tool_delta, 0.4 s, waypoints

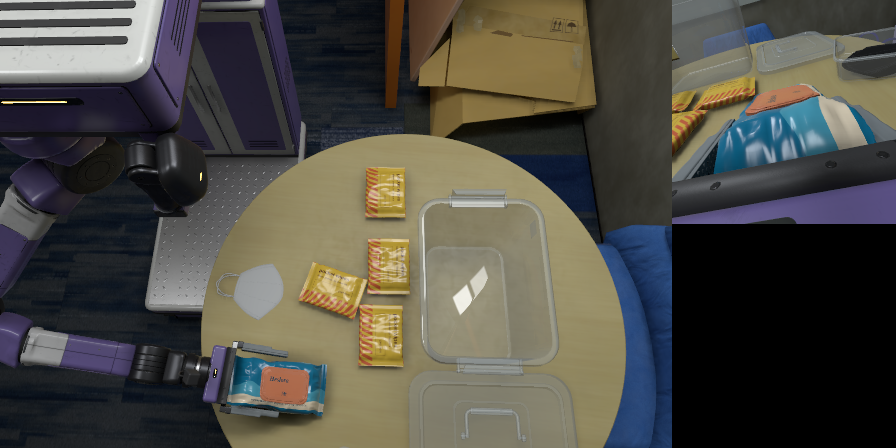R -189 1156 115, 96 26 -12, -13 0 -99, 110. Camera 1209, -5 92 38, 100 6 0

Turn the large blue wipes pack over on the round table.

R501500501500486500501
